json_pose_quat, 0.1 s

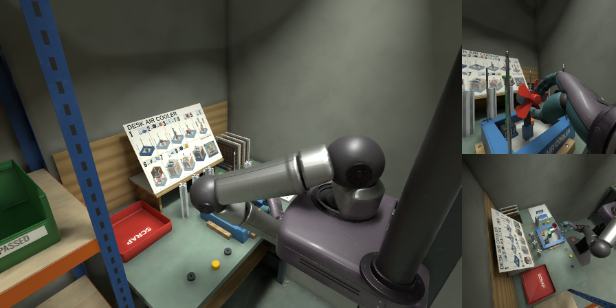R 385 -133 147, 93 -8 -35, 22 -65 73, 38, tips 15 20 124, 24 73 125, 6 73 126, -10 40 66, -22 39 60. Base. Camera -20 521 735, 55 -70 -46, -78 -62 1
{"arm": {"position": [0.385, -0.133, 0.147], "rotation": [0.267, 0.758, 0.320, 0.501], "gripper": 0.038, "thumb": [0.015, 0.020, 0.124], "index": [0.024, 0.073, 0.125], "middle": [0.006, 0.073, 0.126], "ring": [-0.010, 0.040, 0.066], "little": [-0.022, 0.039, 0.060]}, "base": [0.000, 0.000, 0.000]}

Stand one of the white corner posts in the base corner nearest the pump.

{"arm": {"position": [0.384, -0.133, 0.147], "index": [0.024, 0.074, 0.125], "middle": [0.007, 0.073, 0.126], "little": [-0.021, 0.039, 0.059]}}
